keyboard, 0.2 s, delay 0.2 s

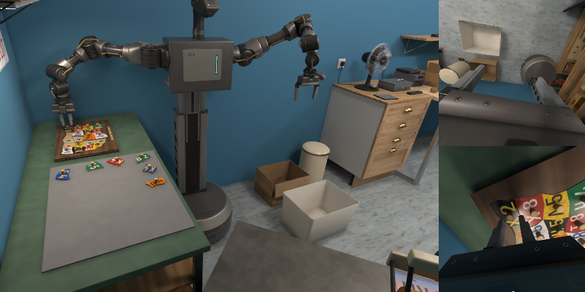R -833 661 1470, 0 100 0, 95 0 30, 30. L 494 461 1501, 0 100 0, -94 0 -35, 110. Base. Camera 718, 2 46 89, 100 -4 0

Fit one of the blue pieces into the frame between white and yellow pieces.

R> d30 r1 s30 q5
